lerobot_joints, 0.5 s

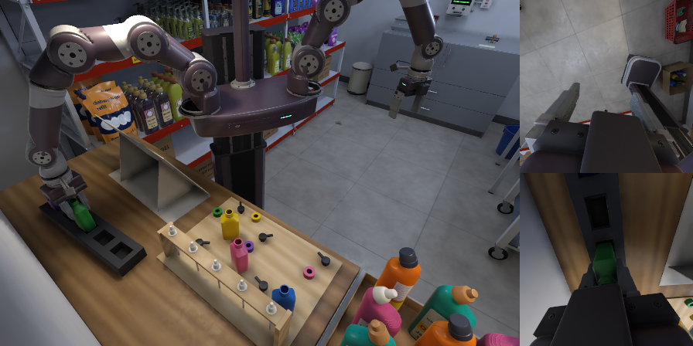R joints 83 47 32 75 0 27 63, 116 -612 117, 0 1 -100, -57 82 1, 36. L joints 60 20 16 109 0 35 -60, 238 498 296, 0 0 -100, 0 -100 0, 94. Torso joints 899. Base. Camera 881 -333 762, -71 30 -64, 39 92 1
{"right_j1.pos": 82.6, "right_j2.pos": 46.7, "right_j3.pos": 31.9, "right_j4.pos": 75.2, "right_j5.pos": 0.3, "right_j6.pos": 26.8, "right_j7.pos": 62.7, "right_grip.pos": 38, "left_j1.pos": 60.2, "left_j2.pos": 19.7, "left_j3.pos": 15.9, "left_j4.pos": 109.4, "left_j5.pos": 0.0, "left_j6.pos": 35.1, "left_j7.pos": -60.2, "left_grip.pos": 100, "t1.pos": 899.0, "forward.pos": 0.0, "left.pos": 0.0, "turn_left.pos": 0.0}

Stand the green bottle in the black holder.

{"right_j1.pos": 82.6, "right_j2.pos": 51.5, "right_j3.pos": 32.5, "right_j4.pos": 72.3, "right_j5.pos": 0.3, "right_j6.pos": 24.2, "right_j7.pos": 62.7, "right_grip.pos": 27, "left_j1.pos": 60.1, "left_j2.pos": 19.7, "left_j3.pos": 15.9, "left_j4.pos": 109.4, "left_j5.pos": 0.0, "left_j6.pos": 35.1, "left_j7.pos": -60.1, "left_grip.pos": 100, "t1.pos": 899.0, "forward.pos": 0.0, "left.pos": 0.0, "turn_left.pos": 0.0}
